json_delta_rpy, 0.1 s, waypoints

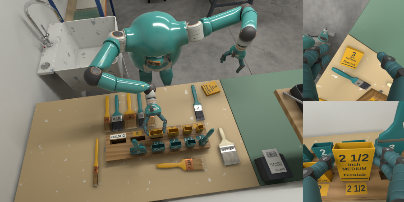R 616 -76 131, 94 2 -34, 1 -100 -3, 66, tips 0 -41 146, 12 43 147, -12 42 147. L 279 427 176, -1 0 -100, 85 52 -1, 92, tips 0 55 146, 12 -54 147, -12 -54 147. Base. Camera 904 -93 1010, -48 2 -88, 12 99 -5

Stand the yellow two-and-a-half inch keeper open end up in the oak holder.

{"right": {"position": {"x": 3.5, "y": -4.5, "z": -6.0}, "rotation": {"roll": -0.5, "pitch": -0.4, "yaw": 0.4}, "grip": 0.41, "thumb": {"thumb_x": 0.0, "thumb_y": 5.0, "thumb_z": -0.4}, "index": {"index_x": 0.0, "index_y": -2.8, "index_z": -0.3}, "middle": {"middle_x": 0.0, "middle_y": -4.8, "middle_z": -0.2}}, "left": {"position": {"x": -0.5, "y": -0.2, "z": 0.1}, "rotation": {"roll": 0.1, "pitch": 0.3, "yaw": 0.0}, "thumb": {"thumb_x": 0.0, "thumb_y": 0.2, "thumb_z": 0.0}, "index": {"index_x": 0.0, "index_y": -0.3, "index_z": 0.0}, "middle": {"middle_x": 0.0, "middle_y": -0.3, "middle_z": 0.0}}, "base": {"forward": 0.1, "left": 0.1, "turn_left": 0.0}}
